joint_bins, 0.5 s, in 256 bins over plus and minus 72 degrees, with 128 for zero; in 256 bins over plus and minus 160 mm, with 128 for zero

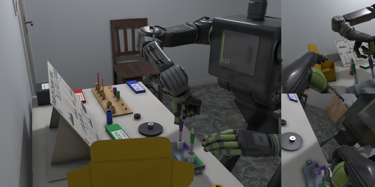R joints 92 -1 -100 72 124 -105 -129, 375 21 120, 0 0 -100, -92 -38 0, 8, tips 17 30 107, 18 63 108, 7 43 74, -10 40 66, -21 39 60. L joints -14 13 23 127 83 -58 -26, 397 201 122, 42 -67 -61, -74 14 -66, 96, tips 15 12 123, 21 -106 124, 4 -106 125, -13 -107 122, -28 -104 102. Torso joints 393. Base. Camera 967 656 600, -51 -76 -40, -83 56 -1

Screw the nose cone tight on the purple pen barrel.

128 128 128 127 129 128 129 0 128 132 128 129 121 128 128 128 128 128 128 128 128 128 128 128 128 128 128 128 128 128 255 128 128 128 128 128 128 128 128 128 128 128 128 128 128 128 128 128 128 128
